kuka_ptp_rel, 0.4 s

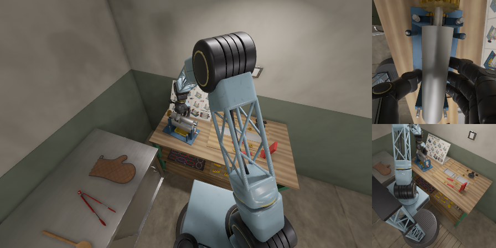R joints -42 39 -5 98 6 43 46, 608 449 1045, 0 0 -100, 98 -21 0, 40, tips 0 -32 175, 30 32 178, 0 32 178, -30 31 178. Torso joints 631. Base. Head 17 52. Camera 13 249 1775, 59 17 -79, 29 -96 1

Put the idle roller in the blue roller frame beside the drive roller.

PTP_REL {A1 0.19, A2 0.51, A3 0.16, A4 0.69, A5 0.38, A6 -1.75, A7 0.10}
GRIP(25.3)
